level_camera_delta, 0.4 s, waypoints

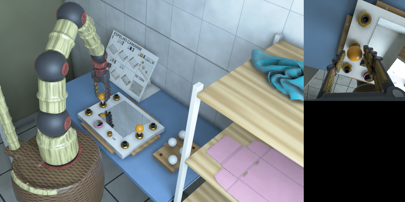R -228 1197 1394, 0 100 1, 90 0 -43, 54. Base. Camera 1307, 3 66 75, 100 -5 0

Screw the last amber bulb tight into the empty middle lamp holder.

R502500499500500500485 B500500500
